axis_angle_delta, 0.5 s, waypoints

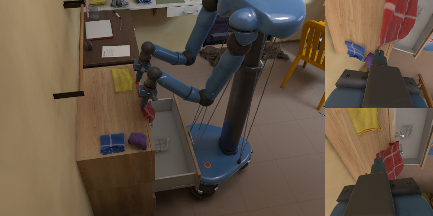R 534 -82 961, 29 0 -96, -96 0 -29, 1. L 534 134 951, 30 0 -95, -95 -1 -30, 2. Base. Camera 643 1333 2124, -13 -70 -71, -98 17 1

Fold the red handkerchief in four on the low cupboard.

right position: 4.5 0.0 -2.7; rotation: 0.03 1.00 0.01 3.8; gripper: 0.1
left position: 4.5 0.0 -2.7; rotation: 0.09 1.00 -0.01 4.3; gripper: 0.0
base: 0.0 0.0 0.0
